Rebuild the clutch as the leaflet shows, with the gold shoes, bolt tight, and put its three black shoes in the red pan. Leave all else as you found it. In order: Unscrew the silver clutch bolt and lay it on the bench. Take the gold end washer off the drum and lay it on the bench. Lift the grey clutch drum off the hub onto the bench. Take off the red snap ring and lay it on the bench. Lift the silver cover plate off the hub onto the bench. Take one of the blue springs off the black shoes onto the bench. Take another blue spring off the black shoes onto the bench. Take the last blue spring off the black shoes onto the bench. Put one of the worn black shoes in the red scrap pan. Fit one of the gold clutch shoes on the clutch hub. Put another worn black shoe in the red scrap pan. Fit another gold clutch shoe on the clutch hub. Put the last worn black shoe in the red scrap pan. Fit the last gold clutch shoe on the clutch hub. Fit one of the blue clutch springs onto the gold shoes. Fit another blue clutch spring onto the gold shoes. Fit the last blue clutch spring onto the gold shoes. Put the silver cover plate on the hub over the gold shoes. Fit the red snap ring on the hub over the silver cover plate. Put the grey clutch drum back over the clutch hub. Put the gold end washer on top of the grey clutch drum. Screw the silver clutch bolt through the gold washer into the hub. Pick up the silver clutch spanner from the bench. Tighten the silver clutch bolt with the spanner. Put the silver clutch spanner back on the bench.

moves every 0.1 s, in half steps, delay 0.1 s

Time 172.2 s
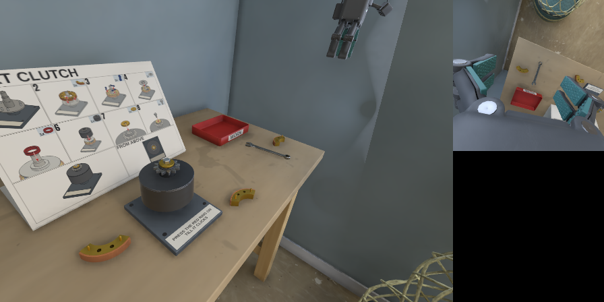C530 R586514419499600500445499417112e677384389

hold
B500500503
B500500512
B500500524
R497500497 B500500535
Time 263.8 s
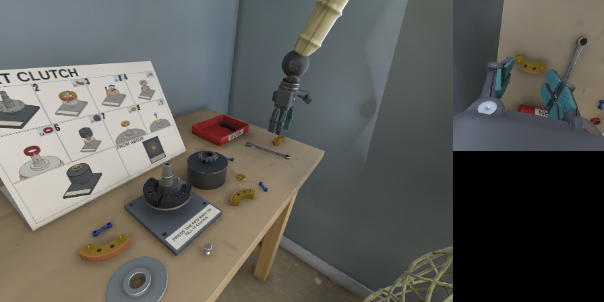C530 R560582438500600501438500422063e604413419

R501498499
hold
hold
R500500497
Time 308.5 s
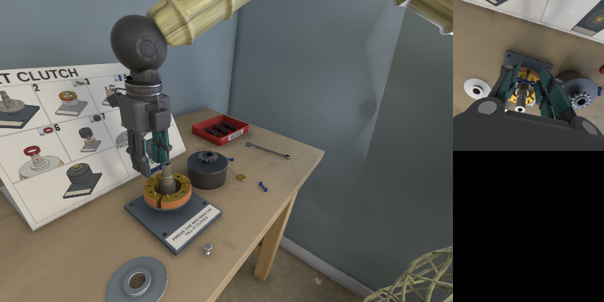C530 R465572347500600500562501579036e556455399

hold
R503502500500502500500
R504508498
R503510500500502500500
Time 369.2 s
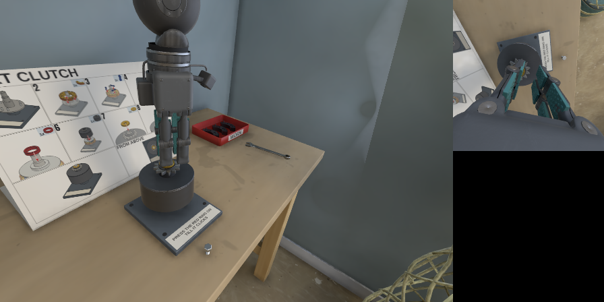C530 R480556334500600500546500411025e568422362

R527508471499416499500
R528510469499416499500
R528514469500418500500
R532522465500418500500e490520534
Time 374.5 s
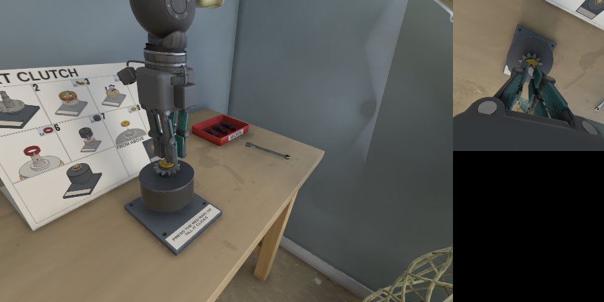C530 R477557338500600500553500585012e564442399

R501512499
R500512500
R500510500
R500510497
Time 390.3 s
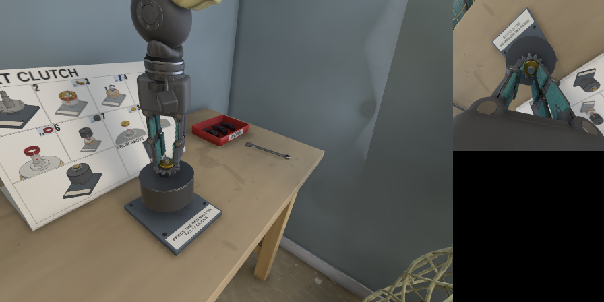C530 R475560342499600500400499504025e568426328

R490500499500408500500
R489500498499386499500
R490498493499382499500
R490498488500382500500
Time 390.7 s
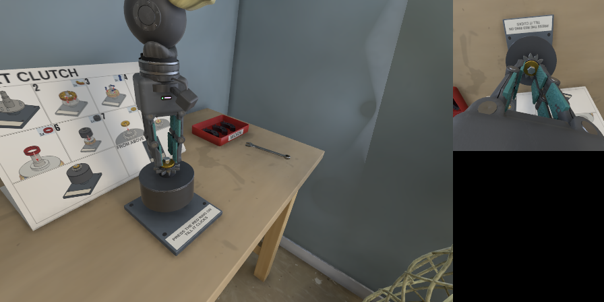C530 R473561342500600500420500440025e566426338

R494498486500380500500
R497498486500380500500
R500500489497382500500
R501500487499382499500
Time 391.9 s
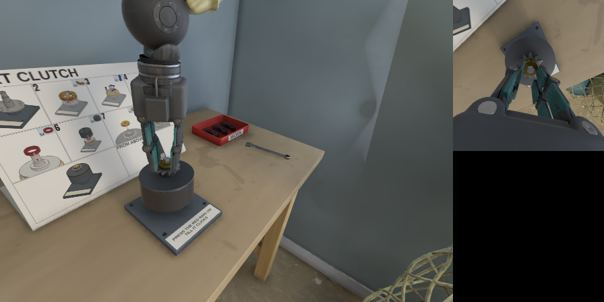C530 R475561336500600500600500507025e563435384

R510500507499386499500e499540567
R507500507500412500500e501530550
R504500504500440500484
R504500501500468500500
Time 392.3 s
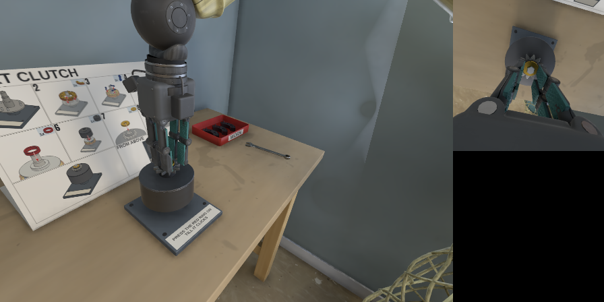C530 R477561337499600500560500580025e563442397

hold
hold
R500498497500504500500
R498498496500538500500
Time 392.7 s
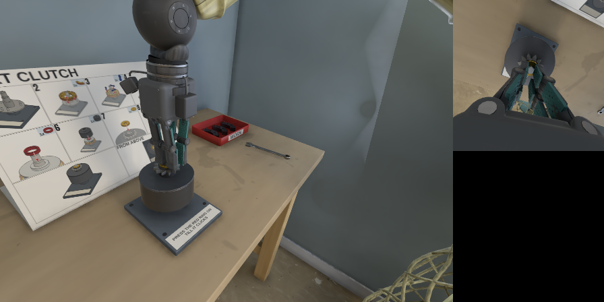C530 R478561338500600500553500585012e563444399

R494498492500582500500
R493500490500606500500
R491500492501612501500e498470443
R488500495501612501500e499472442
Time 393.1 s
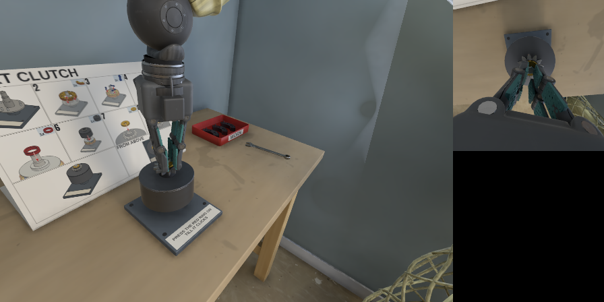C530 R477561337500600500587500549012e563439392

R489500498500612500500
R489500500500612500500
R490500502501610501500
R490500505501610501500
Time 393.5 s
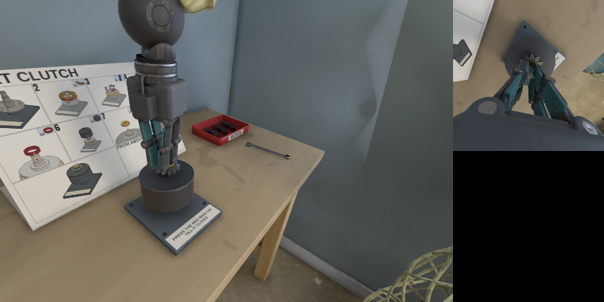C530 R474561336500600499594499467012e562433379

R492500506501610501500
R495500509501612501500
R496500510503612500500
R499500510503612500500e506486432
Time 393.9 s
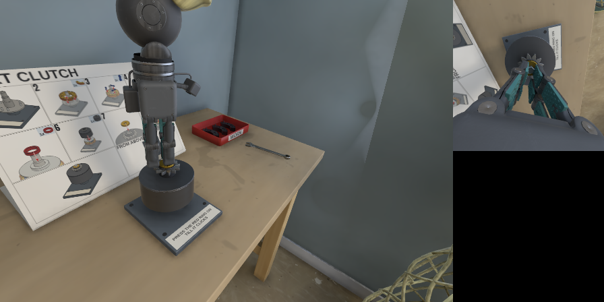C530 R472561338500600499529499404012e563429365

R502500510503610500500
R503500511503612500500
R507500510503610500500
R509500508503610500500
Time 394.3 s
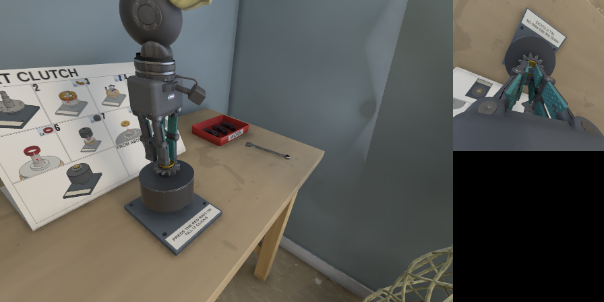C530 R472561341500600499448499414012e565426351

R510500507503610500500
R512500505501612499500
R513500504501608499500
R510498501501574499500
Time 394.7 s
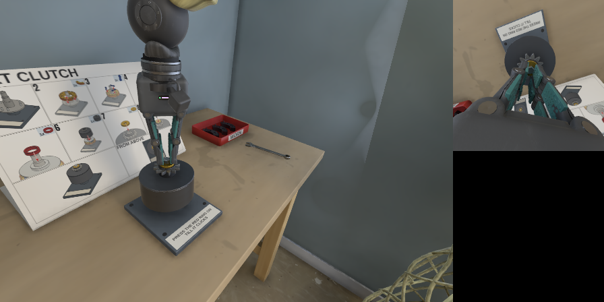C530 R474561342499600499402499481012e567426335

R506498500503530500500
hold
hold
R503498500499498499513
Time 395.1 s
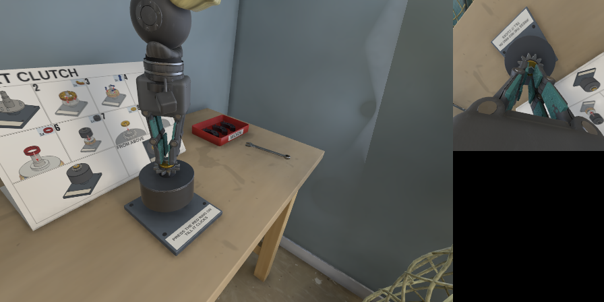C530 R475561342499600500400499504012e568426327

hold
hold
R500500500
R497500500500482500500
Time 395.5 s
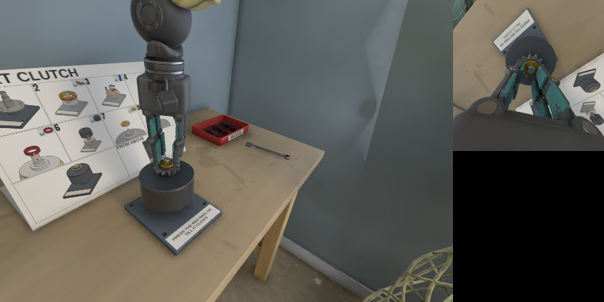C530 R475561342500600499400500503025e568426328

R493500499500436500500
R489500498500396500500
R488500495500382500500
R488500492500380500500e489500583
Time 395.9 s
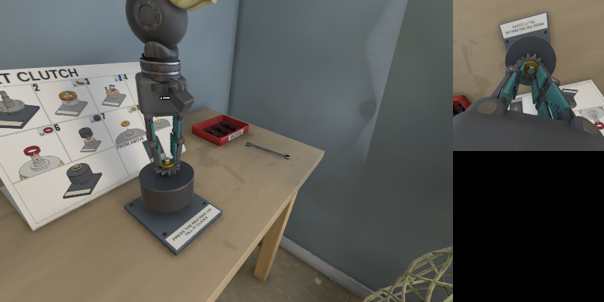C530 R474561342500600500413500451025e566426336

R492498488500382500500e491504581
R495498487500382500500e492508577
R498498487500380500500
R499500486500380500500
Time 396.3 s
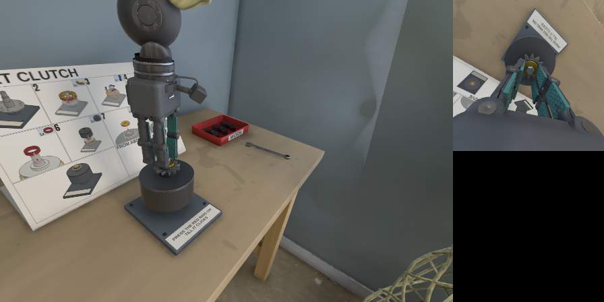C530 R472561340500600500472500404025e564426353

R502500486500382500500
R505500488499382499500
R509500490499382499500
R511500491500382500500
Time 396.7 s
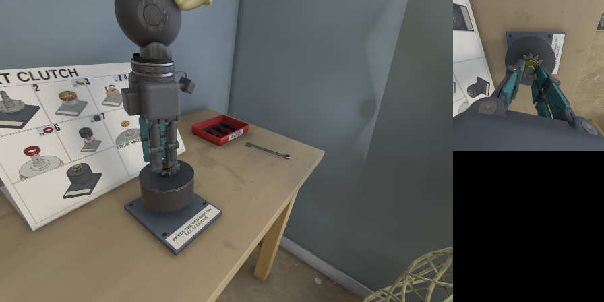C530 R472561337500600500558500418025e563430368

R512500492500380500500e497526574
R513500495499380499500e496532575
R513500501499382499500e497532571
R513500504500384500500e499534567
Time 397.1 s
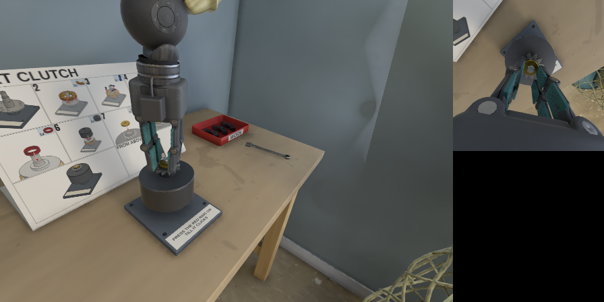C530 R475561336500600500600500495025e562435383

R513500504500384500500
R510498504500394500500
R506498505500422500500
R506500503500452500484
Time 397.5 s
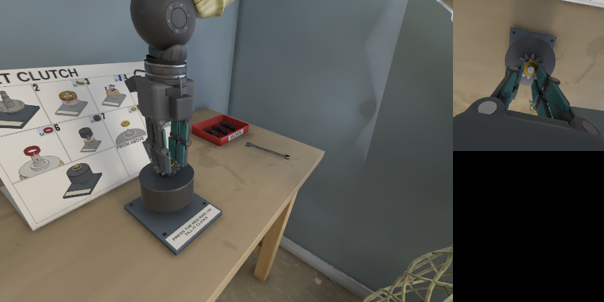C530 R477560337499600500565500576025e563442396

R503500500500478500500
hold
hold
R500500497500514500500
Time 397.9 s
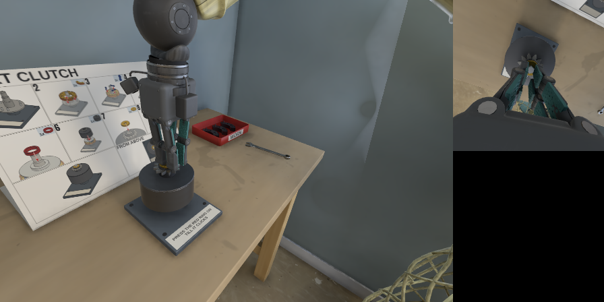C530 R478561338499600500553500585012e563444399

R497500494500556500500e498488476
R493500490500594500500
R491500492500608500500
R488500495500612500500
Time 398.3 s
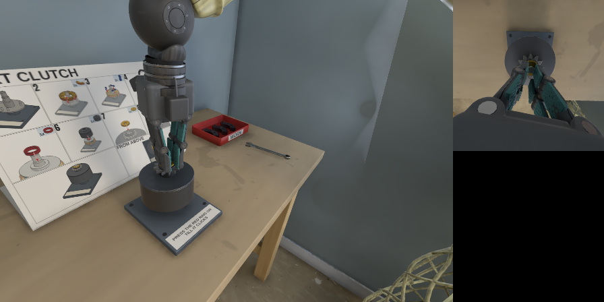C530 R477561337500600500581500559012e562441394

R489500498500612500500
R489500500501612501500e500472441
R490500502501612501500
R490500505501610501500
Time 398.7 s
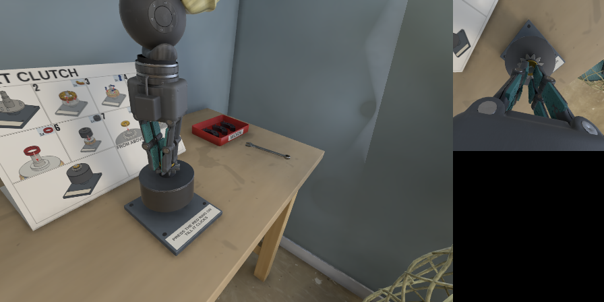C530 R474561336500600499595500470012e562434382

R492500506501612501500
R493500507503612500500
R496500510503610500500
R498500511501610501500
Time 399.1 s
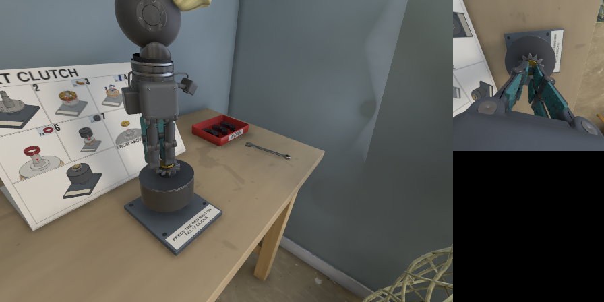C530 R472561338500600499541499409012e563430368

R500500511501612501500
R503500511503612500500
R506500511503612500500e507492430
R509500508503610500500
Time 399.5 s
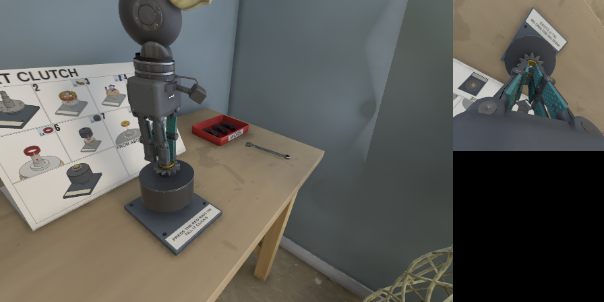C530 R472561340500600499469499405012e564426353

R512500508501610499500
R512500505501610499500
R514500502501610499500
R513500501501598499500
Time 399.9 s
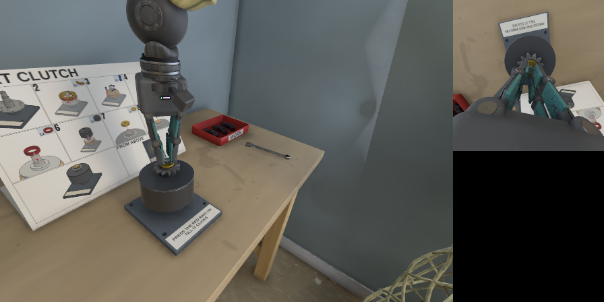C530 R474561342499600499409499459012e566425339

R508500500501556499500
hold
hold
hold
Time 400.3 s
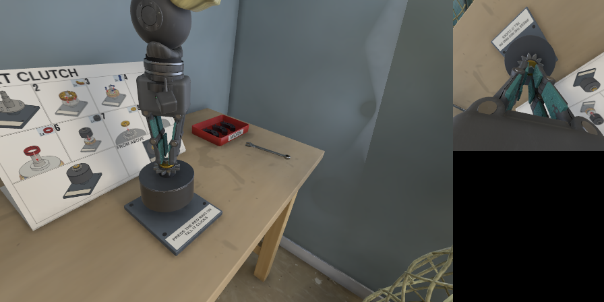C530 R475561342499600500400499504012e567426329

hold
R501500499501500499513
hold
hold
hold
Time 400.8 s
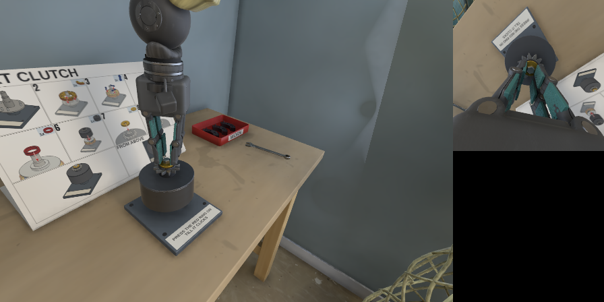C530 R475561342500600500400500504026e567426328

R500500500500484500500
R496500499500440500500
R490500496500400500500
R487498496499384499500
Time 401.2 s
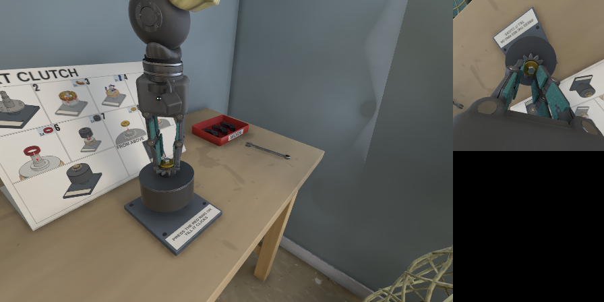C530 R475561342500600500401500484025e567426332

R487498493499382499500
R491498489500380500500
R495500487500380500500
R498498487500382500500e492510582
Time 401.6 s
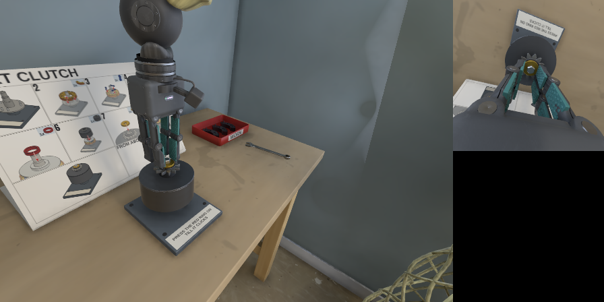C530 R472561341500600500450500414025e565426348

R501500487499382499500e492514582
R502500489499382499500
R504500487499382499500
R508500486500380500500
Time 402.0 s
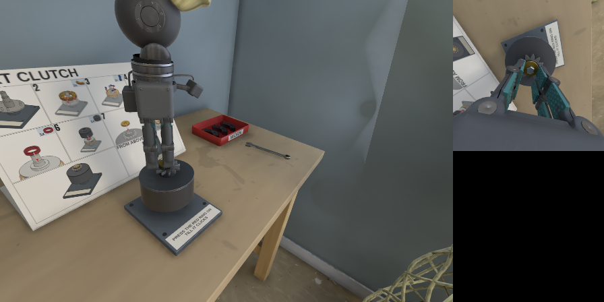C530 R472561338500600500536500407025e563429365

R509500490499382501500
R513498495499382499500
R514500497499382499500e497530574
R513500498500380500500e499534572
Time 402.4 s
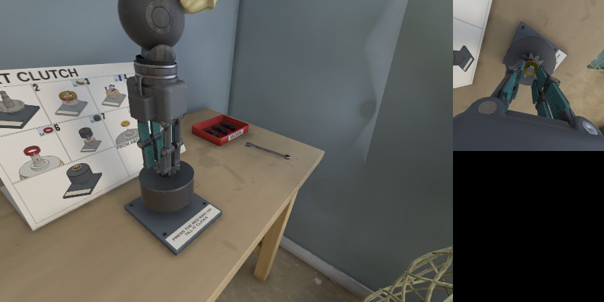C530 R474561336500600500595500470025e562433379

R513500501500382500500
R513500504500384500500
R512498505500394500500
R507498507500418500500
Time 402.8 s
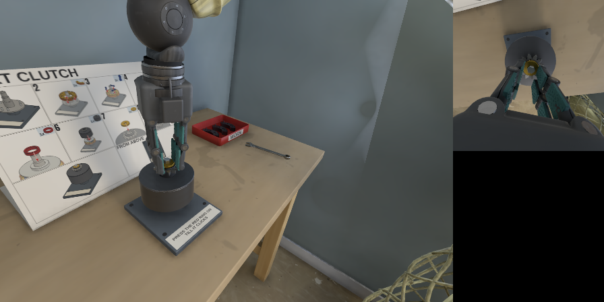C530 R476561336500600500589500545025e562440393

R503500503499448499484
R503502500500476497500
R501500499
hold
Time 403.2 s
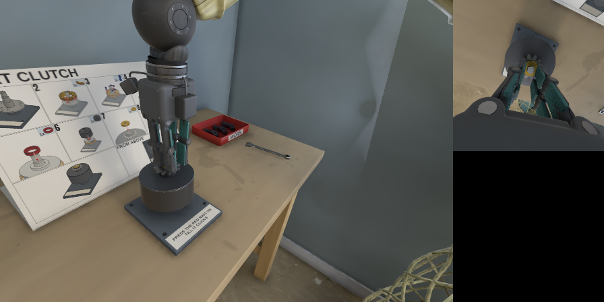C530 R478561338500600500553500585012e562444399

R500498497500510500500e500500500
R497498494501550501500e499488480
R494498492501592501500
R491498492499610501500
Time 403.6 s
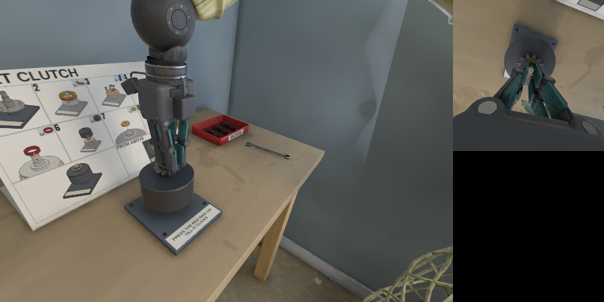C530 R478561337500600500559500581012e562443398

R490498493499612501500
R490498496501612501500
R489500498501612501500e500470438
R489500500501610501500
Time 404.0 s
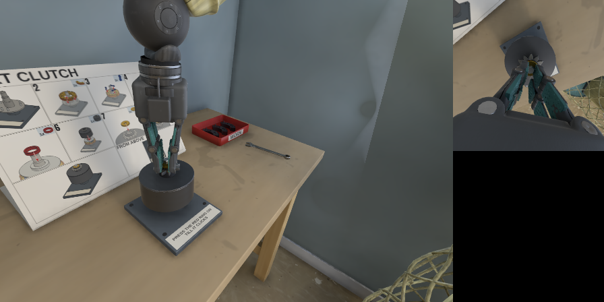C530 R475561336500600499599500513012e562436385

R490498505501610501500
R492500506501612501500
R493500507501612501500
R495500509501610501500
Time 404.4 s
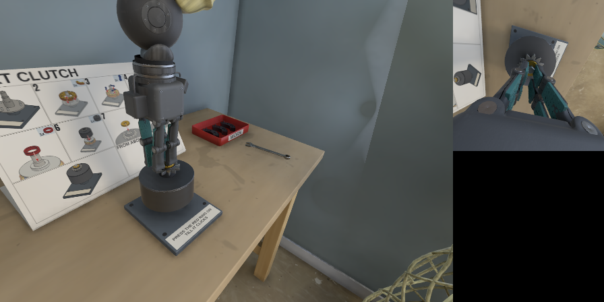C530 R473561337500600499576500435012e563431372

R498500511503610500500
R500500511503612500500e506486435
R503500511503612500500e507488436
R506500511501612501500e508490429
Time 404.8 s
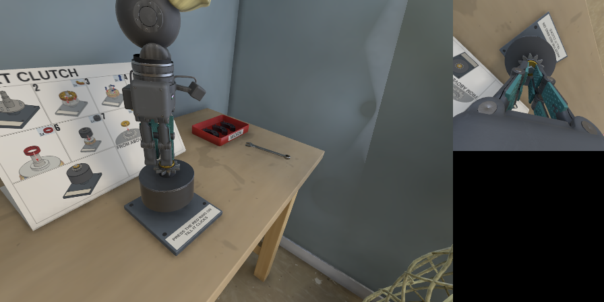C530 R472561339500600499492499400012e564427358

R507500510501612501500e509492422
R510500507501610499500
R512500505501610499500
R513498504503610500500
